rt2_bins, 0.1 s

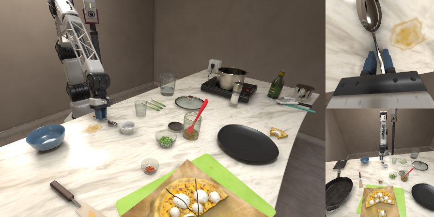R 584 357 23, 29 1 -96, 80 -55 24, 20. Camera 1360 640 508, -87 6 -49, 5 100 3

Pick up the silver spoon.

0 128 128 128 128 128 128 254
